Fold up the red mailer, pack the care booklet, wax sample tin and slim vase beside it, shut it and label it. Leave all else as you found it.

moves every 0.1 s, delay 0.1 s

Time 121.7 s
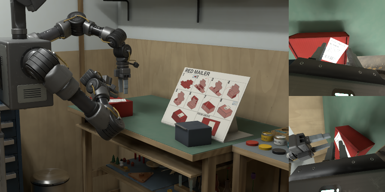C511 R465604787549546574491587452014e461622685 L471606807502600493543493410059e410517822

R511497498502486493500 L491497505496483500465
R510501497500488495500 L491497505497485500500
R508501498500488495500 L492497505497485500500
R509501499500486496500 L492497505497483500500
R511502501497478495500e555474486 L488497507495474499500
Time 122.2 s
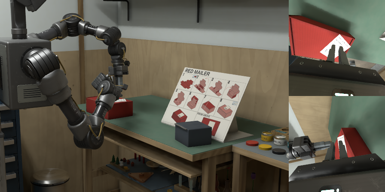C511 R470603786533538586514588456014e441632690 L466604810506599488570487430012e403519832

R514502503493470495500e580454478 L482498510492465500500
R515504504487467497500e590435478 L480501511489459502500
R515507504483468501500e580424488 L482504510486458504500
R513508504479472505500e566416503 L483507507484458506500
R511509505476476508500e550412517 L484508507484458506500
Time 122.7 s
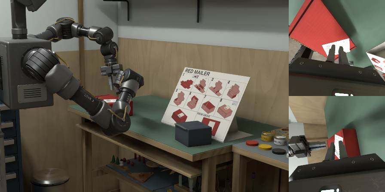C511 R475605788496549587538581456014e473611683 L459604814513597479596483479012e391524845

R506510508474482512500e533412532 L484509507484459506500
R503511511475487514500e517419541 L484512508484460506500
R500511510482493510500e506443533 L486518507485464505500
R500512509492496504500e501470518 L489523506488471504500
R498514506e501489506 L494521502493482503500
